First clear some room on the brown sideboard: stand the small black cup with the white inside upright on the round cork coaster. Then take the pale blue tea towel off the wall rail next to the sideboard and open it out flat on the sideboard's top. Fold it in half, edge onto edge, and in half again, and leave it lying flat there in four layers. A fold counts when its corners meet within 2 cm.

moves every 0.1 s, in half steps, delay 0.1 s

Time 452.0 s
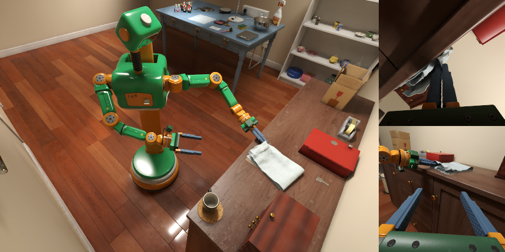C546 R525676391599510496496500400080e418659410 L606676396553517417576447538002e542639476

L499498503489492517500
L499498503489492517500
L498498501489492517500
L498498501489492517500
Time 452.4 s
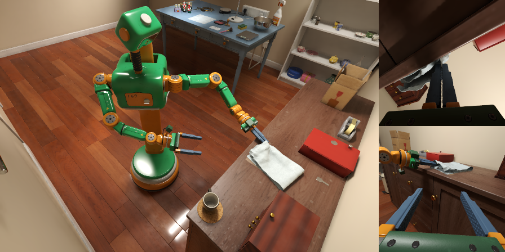C546 R525676391599510496496500400080e418659410 L607677396556516419579460546002e541640476

L499498503489492517500
L499498503490492514500
L498498501490492514500
L498498501493494512500
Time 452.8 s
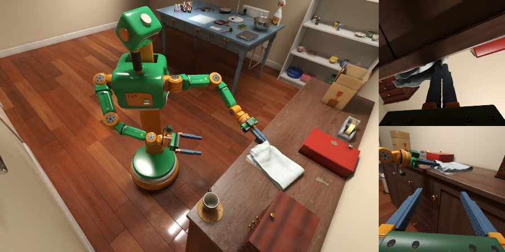C546 R525676391599510496496500400080e418659410 L607676396559517421580474554002e541641477

L498498501496496508500
hold
L496498501498500501500
hold
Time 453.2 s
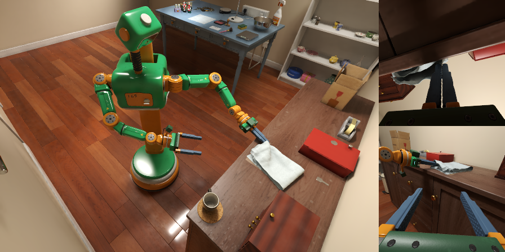C546 R525676391599510496496500400080e418659410 L608677396560518422580479557002e541641477

L497498502
hold
hold
L497498502497498502500
